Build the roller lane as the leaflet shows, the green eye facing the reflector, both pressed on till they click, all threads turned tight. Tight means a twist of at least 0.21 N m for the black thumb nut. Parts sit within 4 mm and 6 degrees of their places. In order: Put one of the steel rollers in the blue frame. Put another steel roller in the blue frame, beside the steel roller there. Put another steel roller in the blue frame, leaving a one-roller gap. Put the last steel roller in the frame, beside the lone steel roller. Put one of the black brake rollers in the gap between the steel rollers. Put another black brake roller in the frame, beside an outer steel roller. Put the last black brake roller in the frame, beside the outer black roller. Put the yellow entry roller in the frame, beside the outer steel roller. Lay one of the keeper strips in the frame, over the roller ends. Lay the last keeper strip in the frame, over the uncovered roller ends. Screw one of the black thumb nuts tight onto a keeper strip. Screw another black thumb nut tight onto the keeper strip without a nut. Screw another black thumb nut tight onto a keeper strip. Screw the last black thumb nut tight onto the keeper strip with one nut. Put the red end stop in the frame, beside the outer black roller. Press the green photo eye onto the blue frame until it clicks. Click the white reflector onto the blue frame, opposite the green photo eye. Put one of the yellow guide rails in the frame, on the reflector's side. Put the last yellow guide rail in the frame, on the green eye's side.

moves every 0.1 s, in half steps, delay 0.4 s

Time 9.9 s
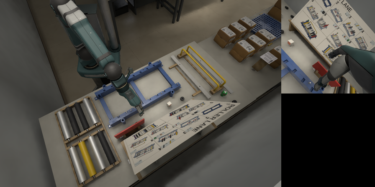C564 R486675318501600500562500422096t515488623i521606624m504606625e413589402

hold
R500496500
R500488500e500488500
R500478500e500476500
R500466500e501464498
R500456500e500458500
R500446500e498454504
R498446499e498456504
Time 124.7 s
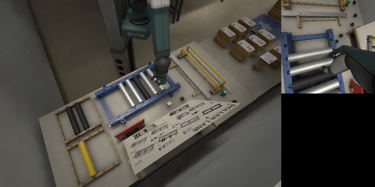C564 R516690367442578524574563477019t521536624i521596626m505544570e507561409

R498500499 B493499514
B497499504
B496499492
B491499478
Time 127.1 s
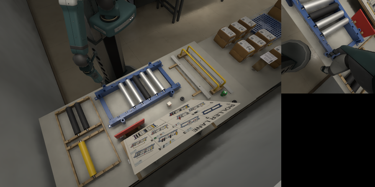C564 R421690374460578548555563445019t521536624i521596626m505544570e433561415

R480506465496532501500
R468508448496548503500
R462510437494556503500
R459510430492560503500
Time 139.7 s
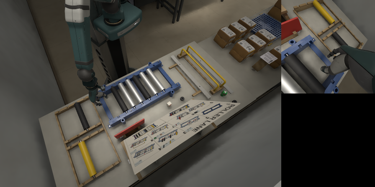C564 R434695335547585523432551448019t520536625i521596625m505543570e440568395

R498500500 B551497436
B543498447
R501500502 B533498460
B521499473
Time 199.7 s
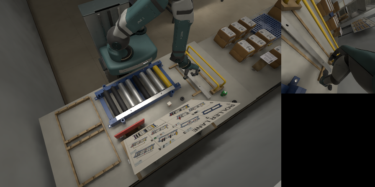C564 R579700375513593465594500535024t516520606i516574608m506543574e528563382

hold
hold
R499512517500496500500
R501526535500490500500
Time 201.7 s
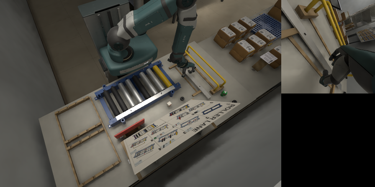C564 R582716391518593467587500549024t516520606i516574608m506543574e540578391

R503518501
R500514500
R500508500
hold
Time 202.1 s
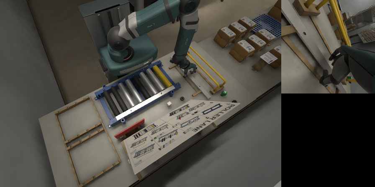C564 R586722394519593468587500550024t516520606i516574608m506543574e543584393

hold
hold
Rt501504500i501495500
hold
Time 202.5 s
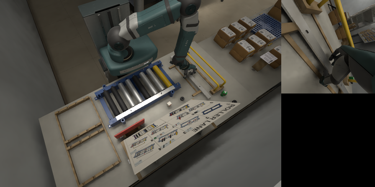C564 R586724394519593468587500550024t516520606i516574608m506543574e544586393

Ri500495500
Ri500495500
Rt499498500i500495500
Ri501495500
Rt500498500i501495500
Ri500495500
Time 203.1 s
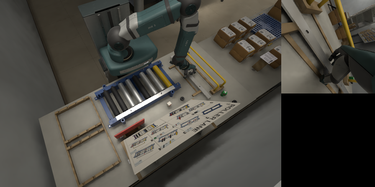C564 R586724394519593468587500550018t517523606i517568608m506543574e544586393

Ri500499500
Rt500504499i500498498
Rt500508498i501494496m500500497
Rt501513497i502489495
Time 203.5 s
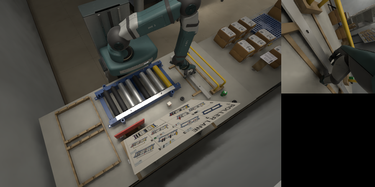C564 R586724394519593468587500550017t516521606i518563608m506543574e544586393

Rt501511497m500500497
Rt501511496i502487495m500500497
Rm500500497
Rm500500497
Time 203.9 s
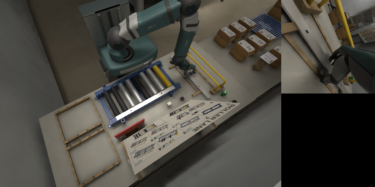C564 R586724394519593468587500550013t517525606i518562607m506543572e544586393

hold
Rt501508496m499497497
Ri502488494m499497497
hold
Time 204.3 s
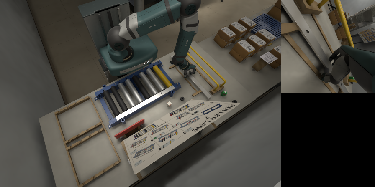C564 R586724394519593468587499550011t517527607i518563608m506543568e544586393

Rt500508496
hold
hold
hold
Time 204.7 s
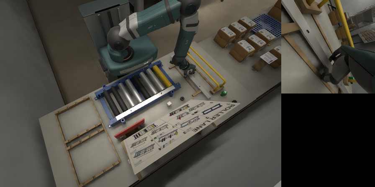C564 R586724394519593468587500550009t518527607i518563608m505541564e544586393

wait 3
R500492500
R497482499
R490470495
R482462489500502500500
R476454485
R476446485500504500500
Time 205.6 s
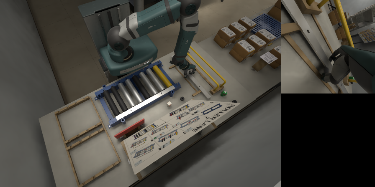C564 R586723394519593468587500550010t517527607i518563608m505540564e544584393

R484434490
R492428496
R497432499
R500446500
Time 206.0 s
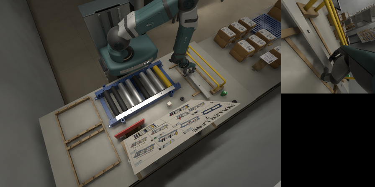C564 R582715392518593468587500549010t518527607i518563608m505540564e538575391

R502466499
R500484500
R500494500
hold
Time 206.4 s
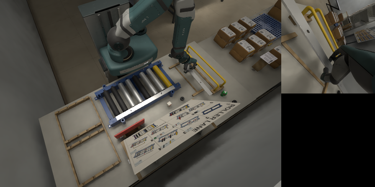C564 R581701391518593468588499548010t518527607i518563608m505540564e528564390

hold
R487472498503502501500
R474444498504506505500
R466426498506508504500
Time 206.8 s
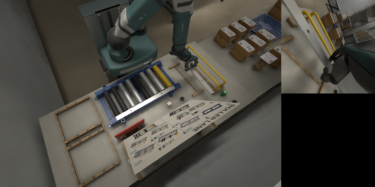C564 R581698391518593468588500548010t518527607i518563608m505540564e527562390

R466428498506508504500
R479452499506506504500
hold
hold
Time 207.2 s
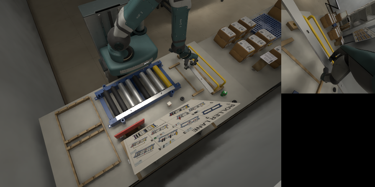C564 R576688391515594470589500545010t518527607i518563608m505540564e517554390

R502500499500500500500
hold
hold
B498500497
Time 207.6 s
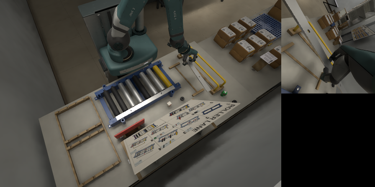C564 R574683391512595471591501542010t518527607i518563608m505540564e509549389

B493500491
B486500481
B478501470
B471501459
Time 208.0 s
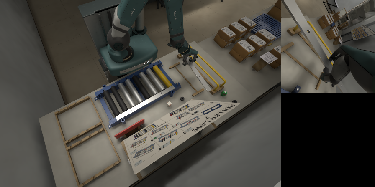C564 R574683391512595471591501542010t518527607i518563608m505540564e509549389

B464502451
B458502443
B452503436
R498498501 B448503430
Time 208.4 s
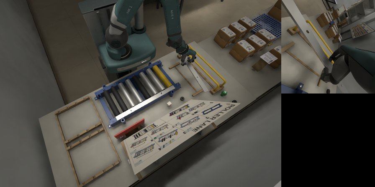C564 R569683390510595470594501535010t518527607i518563608m505540564e505549393

R499500498 B444504424
B441505420
B439505418
R500498500 B438505418
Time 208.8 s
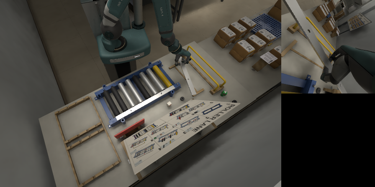C564 R558683388505595469598501518010t518527607i518563608m505540564e496549403

B437505418
B438505418
B440505421
B443505424
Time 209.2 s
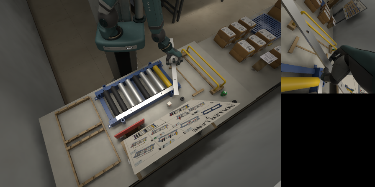C564 R542683390496595469600501491010t518527607i518563608m505540564e487550419

B445504429
B450504435
B455503442
B461503449
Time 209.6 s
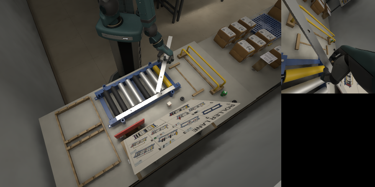C564 R530683394490595470596501471010t518527607i518563608m505540564e482550436

B468502458
R502498501 B475502467
B482501478
B489501487
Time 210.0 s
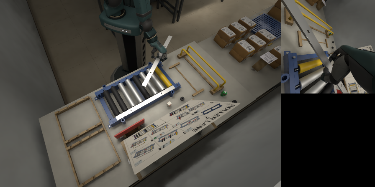C564 R521683400485595472589501454010t518527607i518563608m505540564e481550450

R500500500
hold
hold
hold
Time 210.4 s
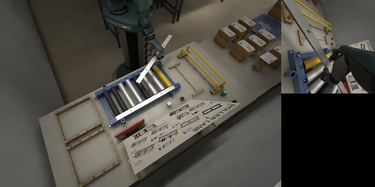C564 R519683404483595474585501448010t518527607i518563608m505540564e482549456

hold
hold
hold
hold
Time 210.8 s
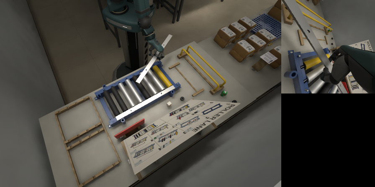C564 R518683404483595474585501448010t518527607i518563608m505540564e482550456

hold
R474506491500508500500 B500500500
R446514479500516500500
R422522468500522500500
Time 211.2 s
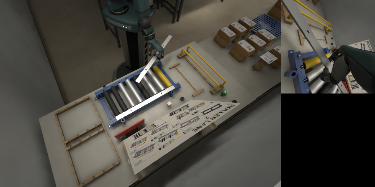C564 R518683403483595474585501448010t518527607i518563608m505540564e482550456

R407526462500526500500
R399528460500530500500
R395528459500530500500
R395528459500530500500
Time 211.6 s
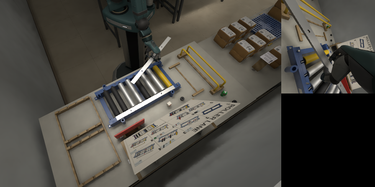C564 R509685400481595476580501440010t518527607i518563608m505540564e479551452

R395528459500530500500
R406530464499526502500
R421532470499520502500
R451530482499514502500
